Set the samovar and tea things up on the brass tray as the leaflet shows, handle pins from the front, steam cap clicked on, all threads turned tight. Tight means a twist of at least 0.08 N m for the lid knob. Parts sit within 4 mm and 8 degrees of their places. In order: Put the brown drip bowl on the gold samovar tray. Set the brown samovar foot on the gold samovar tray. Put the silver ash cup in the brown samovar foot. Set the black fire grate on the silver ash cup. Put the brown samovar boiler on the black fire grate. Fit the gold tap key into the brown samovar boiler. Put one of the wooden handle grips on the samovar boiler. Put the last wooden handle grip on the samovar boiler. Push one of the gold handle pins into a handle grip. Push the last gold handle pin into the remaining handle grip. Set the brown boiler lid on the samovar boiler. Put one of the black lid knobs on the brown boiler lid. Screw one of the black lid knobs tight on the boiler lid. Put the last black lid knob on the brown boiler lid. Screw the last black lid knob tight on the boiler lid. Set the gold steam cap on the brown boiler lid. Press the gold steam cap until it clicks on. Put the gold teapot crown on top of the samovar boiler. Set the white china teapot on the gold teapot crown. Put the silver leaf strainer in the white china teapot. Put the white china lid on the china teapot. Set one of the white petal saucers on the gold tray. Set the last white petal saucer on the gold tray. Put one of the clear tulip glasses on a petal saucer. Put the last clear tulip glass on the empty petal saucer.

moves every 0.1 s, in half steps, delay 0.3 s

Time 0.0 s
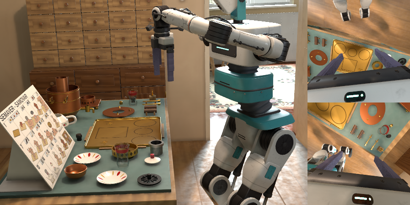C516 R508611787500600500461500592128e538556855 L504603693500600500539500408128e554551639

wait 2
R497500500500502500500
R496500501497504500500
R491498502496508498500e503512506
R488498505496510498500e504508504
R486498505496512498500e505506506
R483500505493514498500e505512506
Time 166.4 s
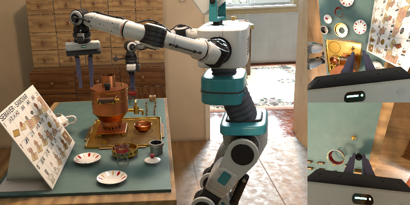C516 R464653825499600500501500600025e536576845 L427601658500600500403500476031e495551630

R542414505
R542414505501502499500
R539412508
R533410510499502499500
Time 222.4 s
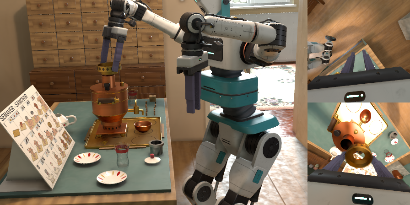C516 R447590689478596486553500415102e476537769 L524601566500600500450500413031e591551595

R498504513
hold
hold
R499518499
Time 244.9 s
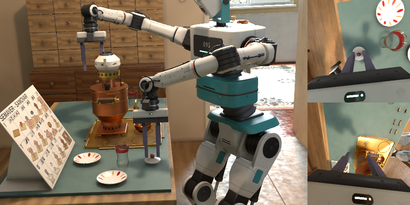C516 R425601736500599486600500500071e474553799 L490661618500598479400500501031e556570607

hold
L500500500
L500500500500500500494
hold
L500500500500500500494
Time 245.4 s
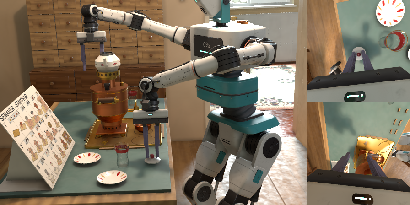C516 R425601736500599486600500500071e474553799 L490661618500598479400500501025e556570607

hold
L500500500500500500495
hold
L500500500500500500495
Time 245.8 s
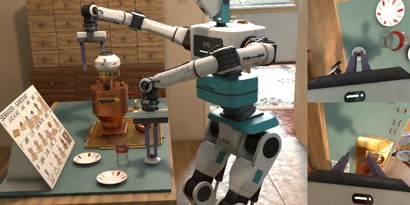C516 R425601736500599486600500500071e474553799 L490661618500598479400500501015e556570607

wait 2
L500468497500504500500
L502432496500508500500e516460494
Re503494500 L504404496500512500500e523446493
L510396493500514500500e529448490
L517392495500516500500e535452488
L524394500501518499500e537450491
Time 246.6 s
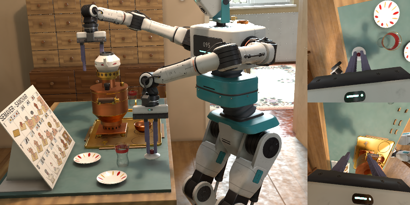C516 R425601736500599486600500500071e474553798 L490654618499598479400500504015e558566606

L530394503500520497500
L537396505499522499500
L537396505500524500500
L535398506501528499500e544462495
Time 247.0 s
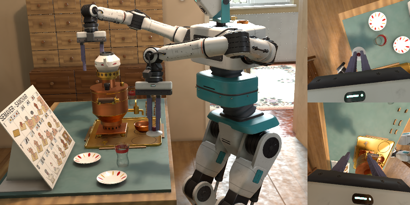C516 R425601735500599486600500500071e474552798 L493631617496598480401499516015e565555604

L531398505500534497500e538462501
L527400506499536499500e534466502
L521410508500530500500e524472506
L515426511500522500500e515476508
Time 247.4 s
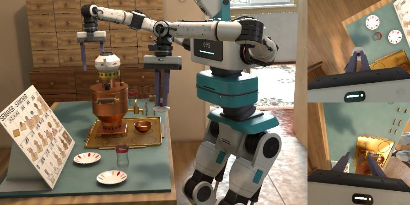C516 R425601736500599486600500500071e474552798 L501609618492598481406499534015e575546602

L508458509
hold
L500500500500500500500
hold
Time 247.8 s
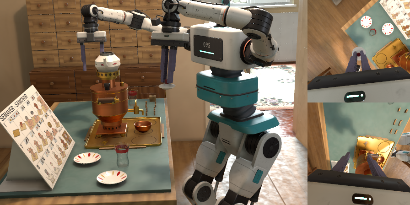C516 R425601736500599486600500500071e474552799 L506589620488598483416500555015e581540603

B500500499
B500500492
B500500480
L499500501 B500500466
R500502503 B500500452
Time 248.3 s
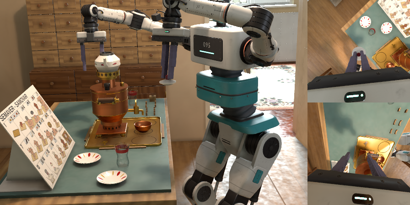C516 R425601736500599486600500500071e474552799 L506587620488598483417500556015e581539603

R500500503 L499500501 B500500441
R500500503 L499500501 B500500434
R500500503 L499500501 B500500429
B500500427
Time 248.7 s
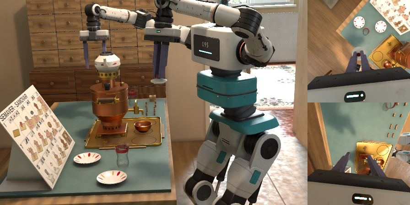C516 R426601751499599487600500490071e482552809 L496588628487598484423500563015e569539604

B500500428
B500500433
B500500440
B500500449
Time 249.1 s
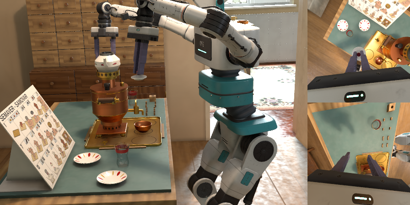C516 R435601784496599487595500470071e502552829 L477588649484598487438500578015e544539610

B500500461
R500500497 B500500475
L500500497 B500500489
R499500496 L502500496
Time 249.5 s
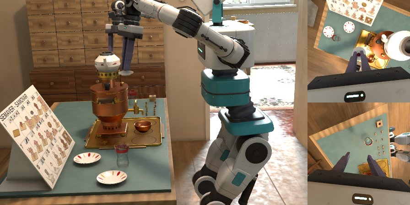C516 R448601811493599488588500453071e522552842 L465588670482598490453500588015e523539620

hold
hold
R499500501
hold
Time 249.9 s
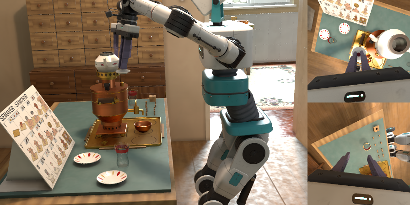C516 R452601816493599488586500448071e527552845 L463588676481598491457500590015e518539622

hold
hold
L502472514
L504444531500498500500
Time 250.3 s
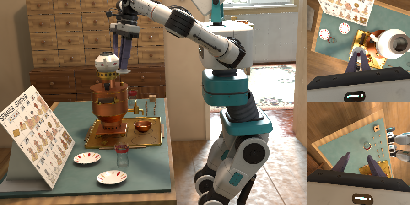C516 R452601816493599488586500449071e527552845 L463588675481598491457500590015e518540622

L498426542500496500500
L489422548500494500500e496448568
L473426551500494500500e498444582
L459436556499494501500e488460594
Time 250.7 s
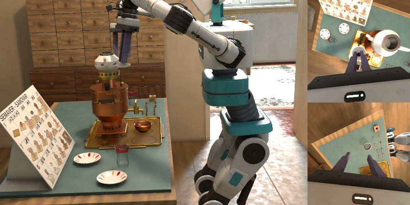C516 R452601816493599488586500449071e527552845 L463580680481598491456500590015e518537626

L441466560499494501500e475484598
L433494563
L439512555501498501500
L451518541
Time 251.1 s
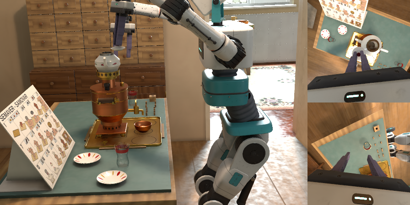C516 R452601816493599488586500449071e527552845 L456565691482598490452500588015e516527643

L473514521
hold
L499500499
hold
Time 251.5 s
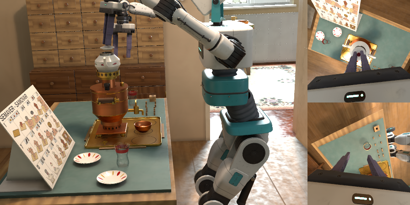C516 R452601816493599488586500449071e527552845 L445567702483598490451500587015e509529662

hold
L499510499
L500520497499500501500
L500522497
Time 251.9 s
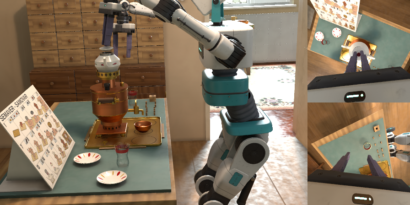C516 R452601816493599488586500449071e527552845 L444567702482598490451500587015e509530663

L500516500
L500508500
hold
hold
